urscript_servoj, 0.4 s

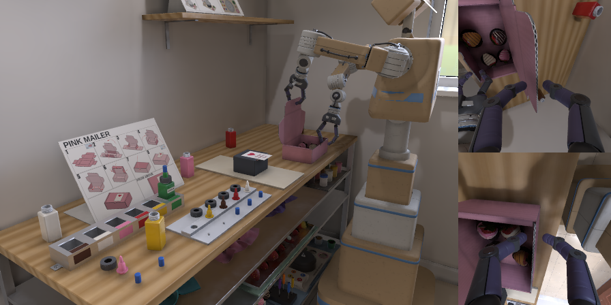R joints 82 12 -111 105 -59 -22 -1, 336 -77 65, 14 17 -97, -99 2 -14, 25, tips 0 -21 146, 0 21 147. L joints 104 9 -97 87 -61 -3 -16, 488 4 276, 34 -36 -87, 93 -2 37, 26, tips 0 22 146, 0 -21 146. Torso joints 574. Base. Camera -154 1665 578, 50 -81 -31, -85 -52 -1
servoj([1.4386, 0.2111, -1.9407, 1.8281, -1.0341, -0.3813, -0.0192]) # right
rq_move(204) # right
set_thumb([0.000, -0.021, 0.146]) # right
set_index([0.000, 0.021, 0.147]) # right
servoj([1.8116, 0.1632, -1.6939, 1.5133, -1.0588, -0.0486, -0.2796]) # left
rq_move(203) # left
set_thumb([0.000, 0.022, 0.146]) # left
set_index([0.000, -0.021, 0.146]) # left
set_torso([0.574])
set_base([0.000, 0.000, 0.0000])

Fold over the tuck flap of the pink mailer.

rq_move(241) # right
set_thumb([0.000, -0.012, 0.146]) # right
set_index([0.000, 0.010, 0.147]) # right
rq_move(236) # left
set_thumb([0.000, 0.012, 0.146]) # left
set_index([0.000, -0.012, 0.147]) # left
set_base([0.000, 0.000, 0.0001])
